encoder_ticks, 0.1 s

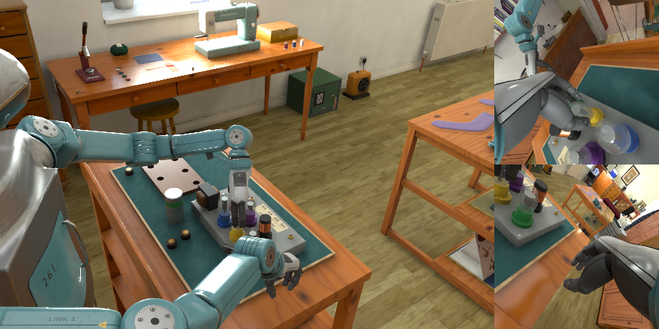R joints 79 2 -92 57 -115 47 -153, 581 60 104, 0 0 -100, 81 58 0, 32, tips 15 23 125, 21 70 126, 4 70 126. L joints 51 40 -32 72 88 -94 -72, 490 291 131, 0 0 -100, -3 100 0, 40, tips 14 -18 124, 21 -73 126, 4 -74 125. Torso joints 472. Base. Camera 419 -603 915, 9 82 -56, 100 -9 3
2949,2073,1000,2693,734,2580,312,32,15,23,125,21,70,126,4,70,126,2627,2509,1685,2865,3046,980,1231,40,14,-18,124,21,-73,126,4,-74,125,472,0,0,2048

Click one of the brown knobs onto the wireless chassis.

2948,2073,1000,2693,734,2580,312,32,15,23,125,21,71,125,4,70,125,2627,2509,1685,2865,3046,980,1231,45,15,-15,125,21,-77,125,4,-76,126,472,0,0,2048
